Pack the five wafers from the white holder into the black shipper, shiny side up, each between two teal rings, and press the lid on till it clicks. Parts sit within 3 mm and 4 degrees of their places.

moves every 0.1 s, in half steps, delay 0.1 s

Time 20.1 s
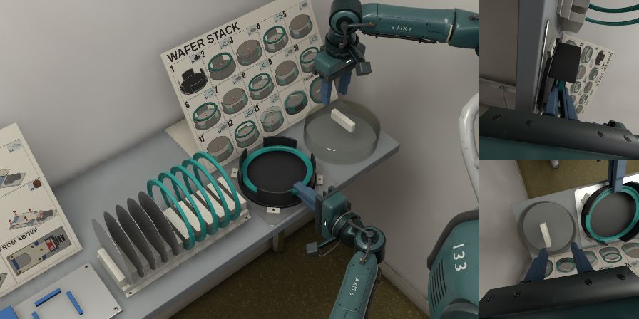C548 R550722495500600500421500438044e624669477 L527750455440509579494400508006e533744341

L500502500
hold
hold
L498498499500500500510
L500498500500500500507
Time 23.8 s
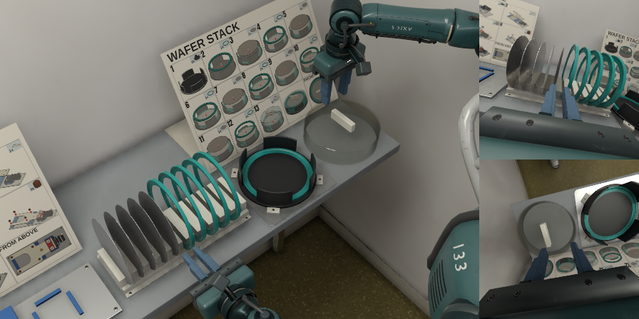C548 R550722495500600500421500438044e624669477 L471735403440512579580498561013e490707289

L478504526
L486504520e495498520
L490502513
L494500506
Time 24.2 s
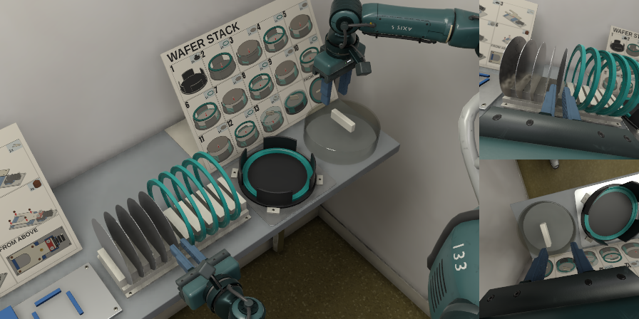C548 R550722495500600500421500438044e624669477 L465735409440512579580500560013e489707294

hold
hold
hold
L500500500500500500487
hold
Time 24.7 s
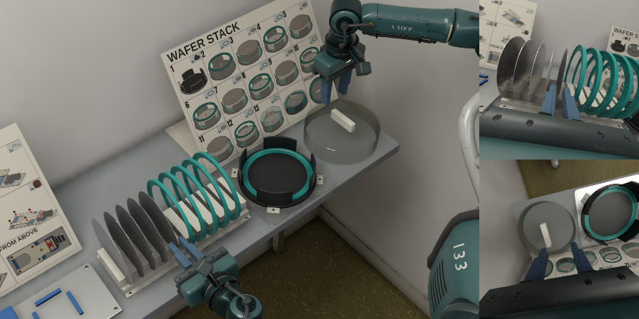C548 R550722495500600500421500438044e624669477 L465735409440512579580500561013e489707294

hold
hold
L500494500
L502480501
